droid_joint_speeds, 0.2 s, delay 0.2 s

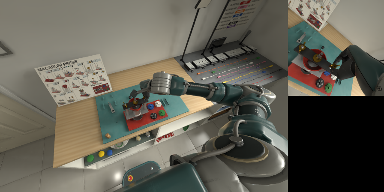R joints 40 61 -56 133 36 -78 62, 443 -159 252, -4 1 -100, 100 6 -3, 4, tips 15 34 124, 15 61 126, 7 45 63, -10 43 56, -22 42 51. Torso joints 852. Base. Camera 120 -30 762, 53 -20 -83, -36 -93 0

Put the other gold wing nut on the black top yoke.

[-0.04, -0.01, -0.02, -0.01, -0.06, 0.03, 0.01, 1.00, 0.000, 0.000, 0.000, 0.000, 0.000, 0.000, 0.000, 0.000, 0.000, 0.000, 0.000, 0.000, 0.000, 0.000, 0.000, 0.000, 0.000, 0.000, 0.00]
